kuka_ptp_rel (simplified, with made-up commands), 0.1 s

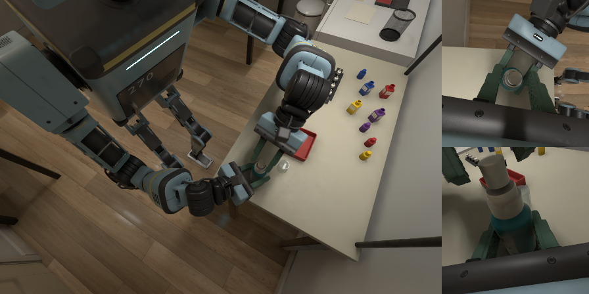R joints 42 3 -15 104 -120 68 -49, 521 5 841, 33 88 -34, 93 -35 0, 45. L joints 95 23 -60 95 85 -80 154, 519 -2 932, -1 -56 -83, -100 1 1, 38. Torso joints 388. Base. Camera 596 -216 1442, -33 31 -89, 76 65 -6

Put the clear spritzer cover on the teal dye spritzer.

R: PTP_REL {A1 -0.03, A2 0.01, A3 0.01, A4 -0.05, A5 0.03, A6 -0.03, A7 -0.06}
R: GRIP(33.7)
L: PTP_REL {A1 1.11, A2 0.11, A3 -0.10, A4 -0.05, A5 0.64, A6 -0.44, A7 0.58}
L: GRIP(41.3)
